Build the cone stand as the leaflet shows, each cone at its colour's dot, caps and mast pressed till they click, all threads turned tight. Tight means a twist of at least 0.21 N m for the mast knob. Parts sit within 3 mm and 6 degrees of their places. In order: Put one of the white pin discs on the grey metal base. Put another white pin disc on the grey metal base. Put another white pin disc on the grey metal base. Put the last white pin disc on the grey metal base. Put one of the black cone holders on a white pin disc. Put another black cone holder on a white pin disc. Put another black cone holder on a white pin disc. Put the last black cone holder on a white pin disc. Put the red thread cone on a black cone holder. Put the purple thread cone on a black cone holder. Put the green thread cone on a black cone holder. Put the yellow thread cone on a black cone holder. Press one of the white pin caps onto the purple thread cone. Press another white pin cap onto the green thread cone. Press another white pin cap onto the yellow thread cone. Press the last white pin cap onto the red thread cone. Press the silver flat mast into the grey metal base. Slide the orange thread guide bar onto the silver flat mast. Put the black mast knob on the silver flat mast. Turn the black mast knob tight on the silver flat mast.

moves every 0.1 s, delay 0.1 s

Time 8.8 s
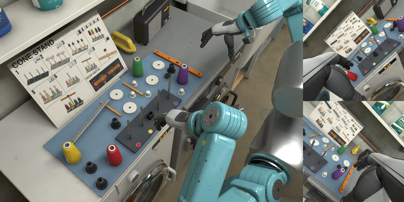C553 R558651421500600500422500562096t515488623i521606624m504606625e628624455 L518656337500600500578500438096t515512623i521394624m504394625e517650266

hold
B503503500
B509510500
B518520500
B526530501
B533537501
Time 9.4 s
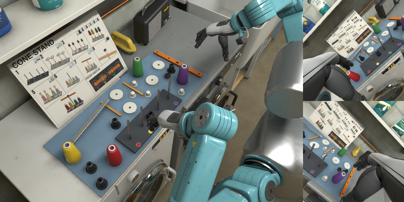C553 R551651420500600500422500562096t515488623i521606624m504606625e622624454 L511655336500600500578500438096t515512623i521394624m504394625e512650265

B538543501
B540546500
B541546500
B539544501
B536540501
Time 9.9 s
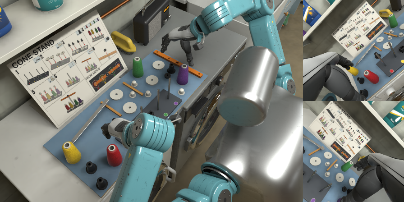C553 R518651414500600500422500562096t515488623i521606624m504606625e592624448 L479656330500600500578500438096t515512623i521394624m504394625e481650259

B530534501
B523527500
B515517500
B507507500
hold
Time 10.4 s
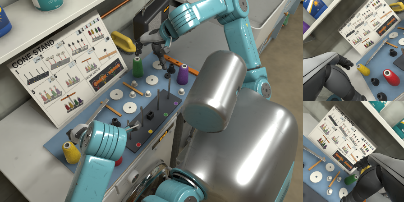C553 R498651410500600500422500562096t515488623i521606624m504606625e569624444 L459656326500600500578500438096t515512623i521394624m504394625e459650255

hold
hold
hold
hold
hold
hold
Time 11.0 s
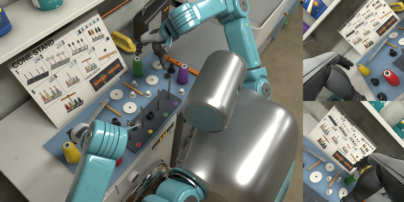C553 R499651410500600500422500562096t515488623i521606624m504606625e569624444 L459655326500600500578500438096t515512623i521394624m504394625e459650255

R500497500 L500497500
R501491499e495499501 L501492499e497496503
R502485498e493496501 L502485499e497491504
R502480498500500501500e495492500 L502480499e498485504
R501476499e496489497 L501476499500500501500e499482505
R500475500e497487496 L500476500e499482505
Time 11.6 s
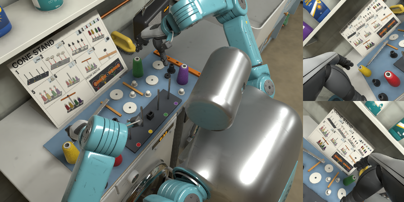C553 R499645410499600500422500562096t515488623i521606624m504606625e567622444 L460650326500600500578500438096t515512623i521394624m504394625e458646257

R500478500e498486496 L500478500e500483503
R500480500501500500500e499485496 L500479500e501482502
R501480500e500485496 L500479499e502482501
R500480500e500485496 L500481499e502483500
R500480500e500485496 L500480500e502482501
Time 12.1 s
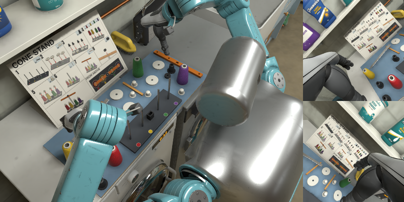C553 R500633410499600501422499562096t515488623i521606624m504606625e566614442 L460638326499600500578501438096t515512623i521394624m504394625e458636259

R500480500e500485496 L500480501e502482501
R500481500e501485497 L500481501e502483501
R499480500e501484496 L500480500e502482501
R499481500e501485496 L500480500e502482500
R500482500e500487497 L500482500e502484501
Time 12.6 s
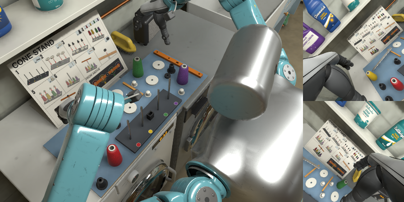C553 R500622410499600501422499562096t515488623i521606624m504606625e566606440 L460627326499600500578501438096t515512623i521394624m504394625e459627259

R500483501e500487497 L500483501e502485501
R500483500e500487497 L500484500e501485501
R500482500e499486497 L499482500e502484501
R499479500e499485496 L499479500e501482502
R499480501e499485496 L500479501e501482503
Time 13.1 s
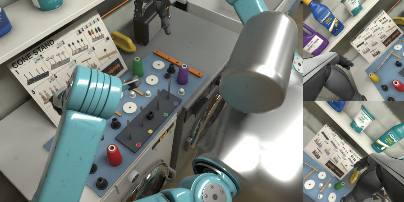C553 R500613410499600501422499562096t515488623i521606624m504606625e566599439 L460618326499600500578501438096t515512623i521394624m504394625e460618260

R499481501e498487496 L499481501500500499500e501483504
R499484501499500499500e496490497 L499483501e501486503
R499488501e496493499 L499488501e502487499
R499494501e496498500 L499494501e502491498
R499499500e496502500
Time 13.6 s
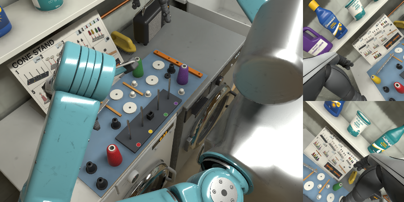C553 R499604410500600500422500562096t515488623i521606624m504606625e565593437 L459608326500600500578500438096t515512623i521394624m504394625e461610261

hold
hold
hold
hold
R501507503500497500500t500503501i500497501m500497500e507502506
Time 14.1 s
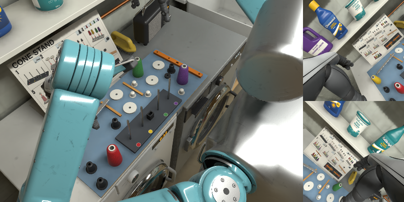C553 R499604410500600500422500562096t515488623i521606624m504606625e564594437 L459608326500600500578500438096t515512623i521394624m504394625e461609260

R500517506500494500500t500508501i500492501m500491500e514504512
R501527510500490500500t500512501i500489501m500488500e520507517
R501534512500486500500t500512500i500488500m500488500e522516521
R501542514500484500500t500508500m500494500
R500546515500482500500t500510501i500494501m500496500
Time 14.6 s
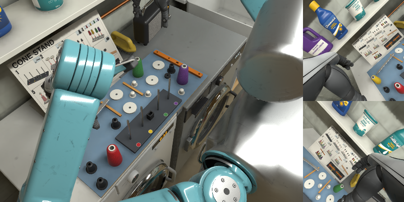C553 R499614414500600500414500551079t515500624i521594626m504595625e571597443 L459608326500600500578500438096t515512623i521394624m504394625e461609260

R500548516500481500500t500503500i500499500
R501548516499482500500t500504500i500498500
R501548516499482500500t501517499i500489500m500494500
R501548516500482500500t500499500i500500499m500498500
R501549516500482500500t500504500i500496500m500496500
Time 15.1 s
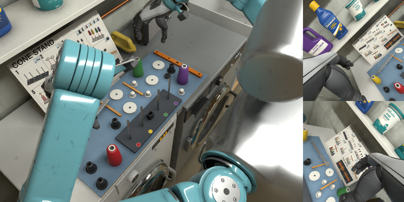C553 R499639422500600500402500520063t515510625i521586626m504590625e581617453 L459608326500600500578500438096t515512623i521394624m504394625e461609260

R501549516500481500500t499491500i500504500m500499500
R500549516500481501500i500502500m500499500
R500549516500482501500m500501500
R501550516500482500500
R501551516500482500500
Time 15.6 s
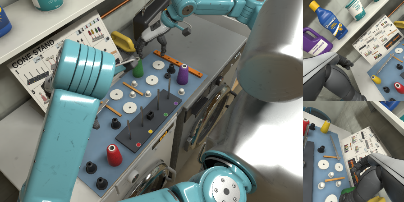C553 R500664430500600500401500487065t515507625i521587626m504587625e591633456 L459608326500600500578500438096t515512623i521394624m504394625e461609260

R500551516500482500500
R500550516500482500500
R500546514501484500500
R501540511501487500500
R500531507500491501500
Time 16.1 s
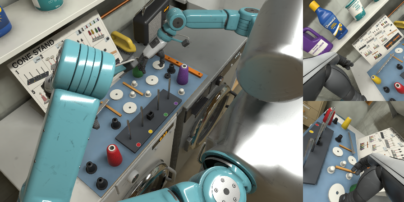C553 R500690439500600500410500456066t515507625i521587625m504587625e592645454 L459608326500600500578500438096t515512623i521394624m504394625e461609260

R500523505500494501500
R500512503
hold
R500500500
Re499496501
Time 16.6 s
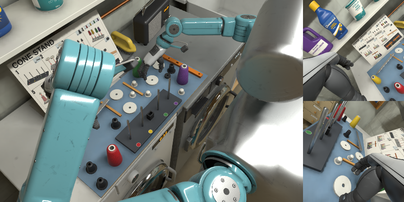C553 R500701441499600500415499448066t515507625i521587625m504587625e590650452 L459608326500600500578500438096t515512623i521394624m504394625e461609260

hold
hold
hold
R500507500500499499500
R500515500
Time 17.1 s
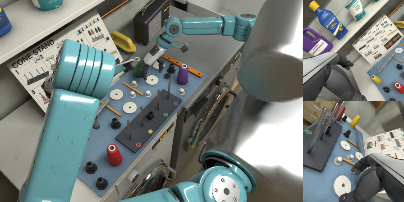C553 R500701441499600500415500448066t515507625i521587625m504587625e590649452 L459608326500600500578500438096t515512623i521394624m504394625e461609260

R499518499
R500517500
R500514500 L500500500
R500510500
hold
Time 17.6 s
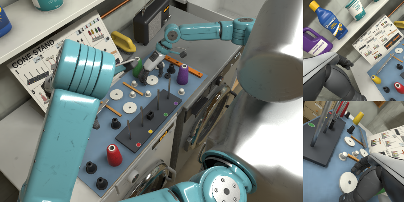C553 R500709441500600500415500447066t515507625i521587625m504587625e589652451 L459608326500600500578500438096t515512623i521394624m504394625e461609260

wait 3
Rt500502500i500497500m500497500
Rt500507500i500492500m500492500
Rt500511500i500488500m500488500
Rt500510500i500495500
Rt500503500i500495500m500495500
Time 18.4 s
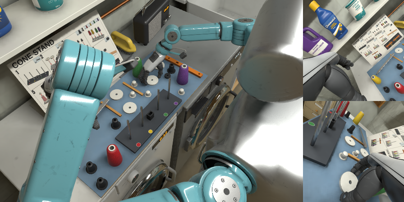C553 R500709441500600500415500447053t515512625i521580625m504581625e589653451 L459608326500600500578500438096t515512623i521394624m504394625e461609260

Rt500501500i500498500m500500499
R500500500t500504499i500496499m500499499
R501493500
R501484499t500505499m500498500
R502471496500498500500
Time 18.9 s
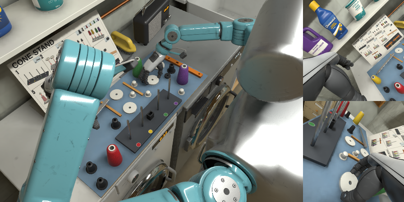C553 R500709441500600500415500447051t515513624i521578625m504580625e589652451 L459608326500600500578500438096t515512623i521394624m504394625e461609260

R504463493500497500500
R507457490500495500500
R509455486499493500500e504480507
R511455481499491500500
R514458477500489500500
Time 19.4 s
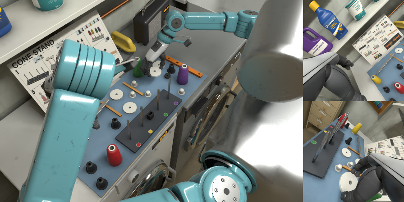C553 R503690436500600500419500441051t515513624i521578625m504580625e592645454 L459608326500600500578500438096t515512623i521394624m504394625e461609260

R517464472500486500500
R519471469500483499500
R520479469499482499500
R518485470499483500500
R516492474499486500500
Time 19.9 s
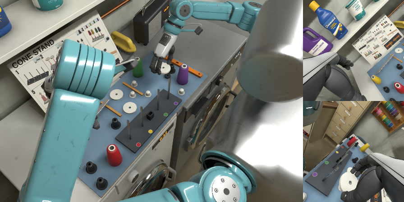C553 R512672422500600500437500423051t515513624i521578625m504579625e593639455 L459608326500600500578500438096t515512623i521394624m504394625e461609260

R512497479500488499500
R508503487500492499500
R504507493499495500500e500500500
R502506497
hold
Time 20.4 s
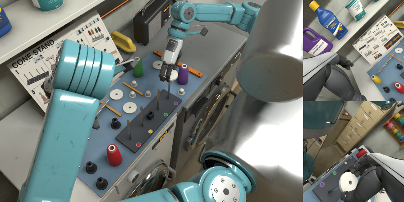C553 R517672413500600500452500412051t515513624i521578625m504579625e592639455 L459608326500600500578500438096t515512623i521394624m504394625e461609261

hold
hold
R499502500502500501500
R499504499503500503500
R499505498
R500505499
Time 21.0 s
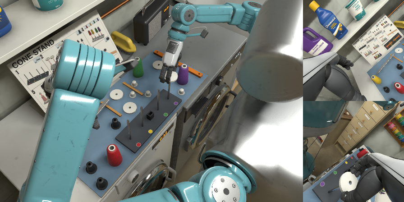C553 R517673412498600502453501412051t515513624i521578625m504579625e593639455 L459608326500600500578500438096t515512623i521394624m504394625e461609261

R500505500
R500505500
hold
R500501500
hold
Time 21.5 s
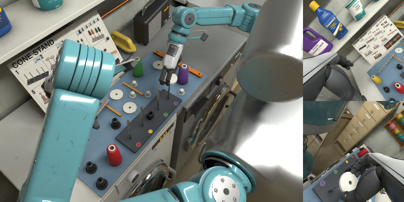C553 R517675412497600502453501412051t515513624i521578625m504579625e593640455 L459608326500600500578500438096t515512623i521394624m504394625e461609261

hold
R500507501500500499500
R500514501498500497500
R499520500496500492500
R498523501494500488500
R497526501492500485500
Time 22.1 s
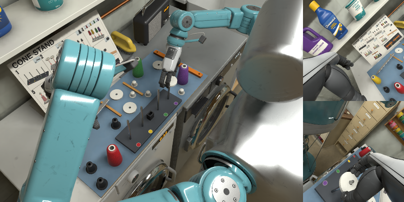C553 R517680412503600499453501412051t515513624i521578625m504580625e592642454 L459608326500600500578500438096t515512623i521394624m504394625e461609261

R497529502492500485500t501505500m500498500
R498532501495500490500
R499534500498500496500
R500532500500500499500
R501526500
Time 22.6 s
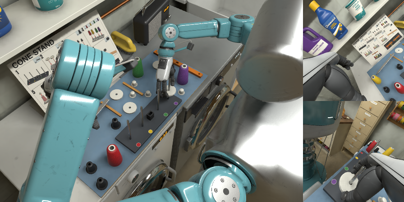C553 R516696412522597489453500412051t515513624i521578625m504579625e584650451 L459608326500600500578500438096t515512623i521394624m504394625e461609261

R500519500
R500513500e500502499
R500507500
hold
hold
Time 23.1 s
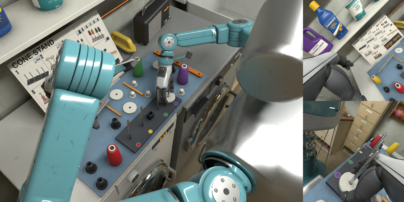C553 R517705412523597489453501412051t515513624i521578625m504579625e584653449 L459608326500600500578500438096t515512623i521394624m504394625e461609260

Rt501504500
Rt500501500i500499500m500499500
Rt500499500i500501500m500501500
Rt500499500i500502500m500502500
Rt500498500i500502500m500503500
Rt500497500i500503500m500503500
Rt500494500i500507500m500506500
Ri500507500
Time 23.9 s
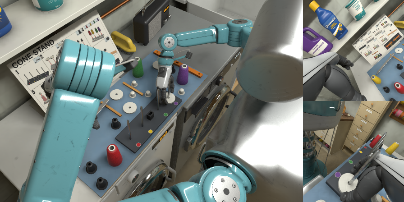C553 R517705412522597489453501412055t515511624i521580625m504582625e584653449 L459608326500600500578500438096t515512623i521394624m504394625e461609260

Rt500497500
hold
R499500500
R493497502
R485492505500499501500
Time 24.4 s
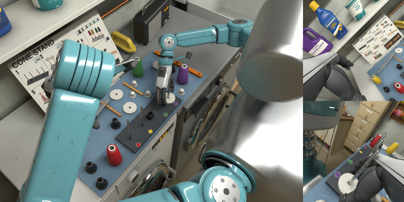C553 R516705412523597489453501412066t515506624i521587625m504587625e584653449 L459608326500600500578500438096t515512623i521394624m504394625e461609260

R475488504500497502500
R466486501501495503500
R459487495502492506500
R455488488503489508500
R455491482503487510500
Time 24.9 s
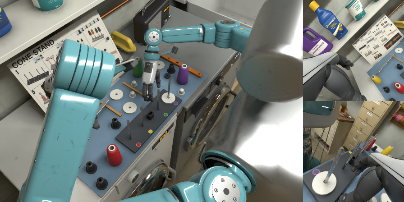C553 R500699413517598492461499408066t515506624i521587625m504587625e570651445 L459608326500600500578500438096t515512623i521394624m504394625e461609261

R457493479503486510500
R462498480503487510500
R468504482503489509500
R478510488502492506500
R487513493502496504500
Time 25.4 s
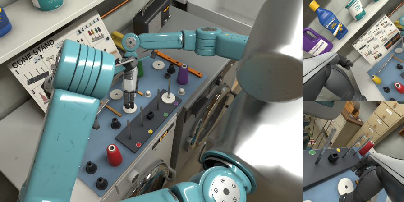C553 R479698403502600499483499401066t515506624i521587625m504587625e550647430 L459608326500600500578500438096t515512623i521394624m504394625e461609261

R494510497501498502500
hold
hold
hold
R499507500
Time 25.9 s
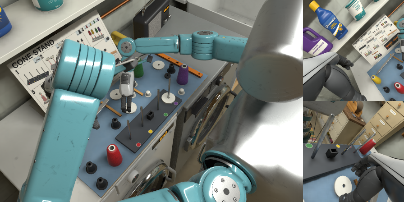C553 R477701402500600500486500401066t515506624i521587625m504587625e547648425 L459608326500600500578500438096t515512623i521394624m504394625e461609261

R499514500500501500500
R499517500
R500516500
R500513500e500502498
R500509500e500500499
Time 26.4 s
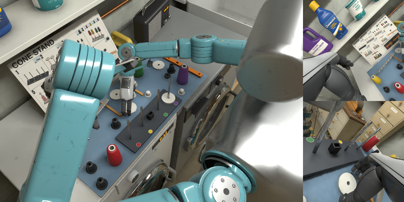C553 R477708402500600500485500401066t515506624i521587625m504587625e546650423 L459608326500600500578500438096t515512623i521394624m504394625e461609260

R500504501
hold
hold
Rt500506500i500493500m500494500
Rt500512500i500488500m500489500
R500501500t500502500i500498500m500499500
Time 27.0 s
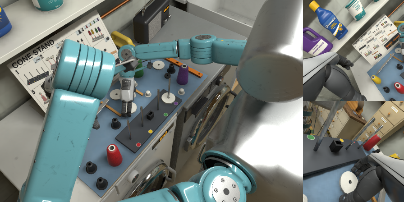C553 R477710402500600500485500401064t515507624i521586625m504586625e546650423 L459608326500600500578500438096t515512623i521394624m504394625e461609261

Rt500505500i500497500m500498500
Rt500504500i500498500
Rm500498500
R500496500t500505500i500497500
R501487499m500497500
R501475498t501505499i500496500
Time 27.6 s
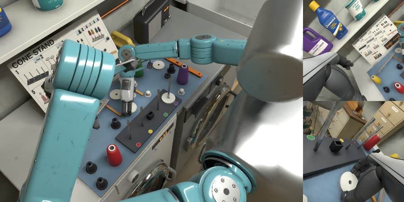C553 R477709402500600500485500401051t515514625i521579625m504581625e546650423 L459608326500600500578500438096t515512623i521394624m504394625e461609261

R503465496
R504456493
R506450490t500506500
R508448487e505478513
R510448483e505477512
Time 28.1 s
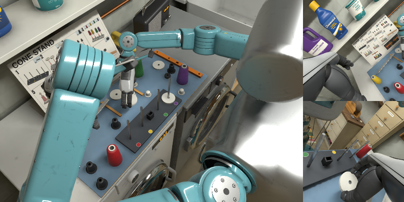C553 R478690399500600500485500401050t515514624i521579625m504580625e548644429 L459608326500600500578500438096t515512623i521394624m504394625e461609261

R515455476e505482510
R520466468e506489509
R521480466
R519492468
R514502476
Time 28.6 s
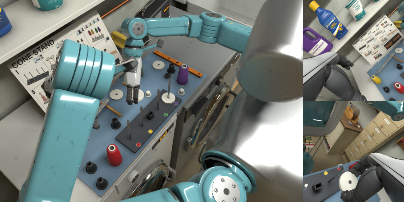C553 R487670386500600501485501401050t515514625i521579625m504580625e551636435 L459608326500600500578500438096t515512623i521394624m504394625e461609260

R508508486
R504509494
hold
hold
R500500500
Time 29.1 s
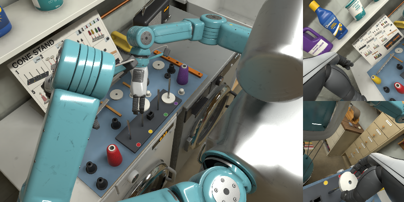C553 R491672379500600500485500401050t515514625i521579625m504580625e552638435 L459608326500600500578500438096t515512623i521394624m504394625e461609260

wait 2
R499502500
R499504499
R499505499
R500504500
R500504500
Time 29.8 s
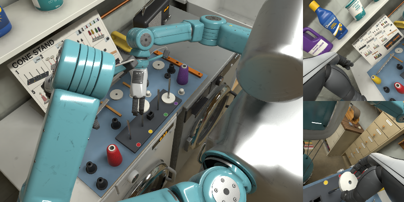C553 R490674378500600500485500401050t515514625i521579625m504580625e552639435 L459608326500600500578500438096t515512623i521394624m504394625e461609260

R500505500
hold
hold
hold
R500507500500500499500
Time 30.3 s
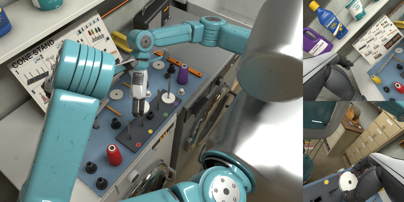C553 R490675378500600500485500401050t515514625i521579625m504580625e552640435 L459608326500600500578500438096t515512623i521394624m504394625e461609260

R499514500500500496500
R498521501499500491500
R497524501498500487500
R497527500498500484500
R497528500498500484500
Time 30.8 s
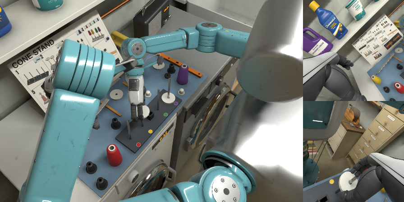C553 R490684379515599498485500401050t515514625i521579625m504580625e550643431 L459608326500600500578500438096t515512623i521394624m504394625e461609260

R498531500499500489500
R499534500500500495500e495511487
R500532500e499510493
R500527500500500500500
R500519500
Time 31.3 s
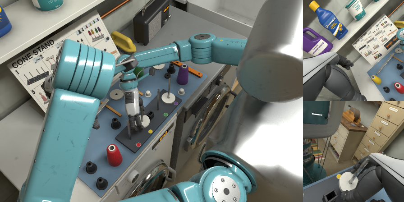C553 R490700379528596496485500401050t515514625i521579625m504580625e545649422 L459608326500600500578500438096t515512623i521394624m504394625e461609260

R500513500
R500507500
hold
hold
hold
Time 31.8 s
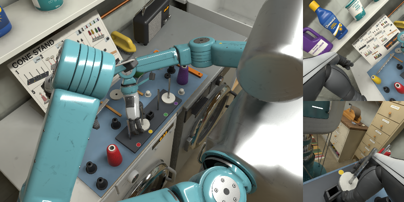C553 R490705379528596496485500401050t515514625i521579625m504580625e545652420 L459608326500600500578500438096t515512623i521394624m504394625e461609260

Rt500503500i500498500m500499500 Lt500495501i500505501m500506500
Rt499500500i500500501m500499500 Lt500489501i500511501m500511500
Rt500499500i500501500m500501500 Lt500489501i500512501m500512500
Rt500498500i500502500m500502500 Lt500488500i500512500m500512500
Rt500498500i500503499m500503500 Lt500496500i500502500m500502500
